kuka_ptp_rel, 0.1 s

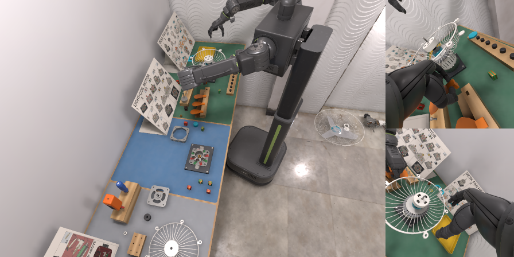R joints 66 61 -72 119 63 -58 25, 496 -175 288, 0 1 -100, 82 57 1, 68, tips 12 -1 105, 20 80 105, 6 79 105, -8 34 55, -17 32 50. L joints 77 42 -119 102 68 -16 6, 438 76 107, -3 -7 -100, -41 91 -5, 6, tips 15 -26 90, 15 -50 91, 5 -38 53, -9 -35 48, -18 -35 43. Torso joints 861. Base. Camera -174 972 1127, 38 -43 -82, -83 -55 -9

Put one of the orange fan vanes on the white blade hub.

R: PTP_REL {A1 0.09, A2 0.07, A3 0.07, A4 0.05, A5 0.16, A6 -0.09, A7 -0.06}
R: GRIP(68.2)
L: PTP_REL {A1 3.39, A2 0.40, A3 -0.12, A4 2.23, A5 2.08, A6 -1.62, A7 0.50}
L: GRIP(0.0)
SET_torso({t1 -0.9})
